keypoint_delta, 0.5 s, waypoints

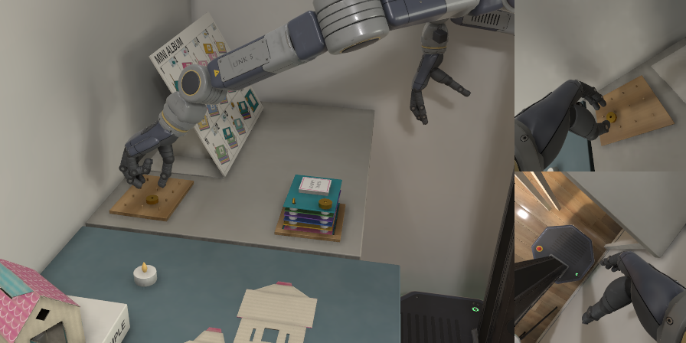R 463 523 1350, 62 76 -18, -76 64 9, 96, tips 15 -12 123, 21 106 124, 4 106 125, -13 107 122, -28 104 102. L -209 542 1002, -2 100 0, 99 2 -12, 28, tips 15 -25 124, 24 -68 126, 6 -69 126, -10 -40 66, -21 -39 60. Base. Camera 1401, 0 46 89, 100 0 0

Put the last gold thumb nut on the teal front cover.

R500500500 L500536500497499501505499499t500500500i500500500m500500500r500500500l501500500 B500500500
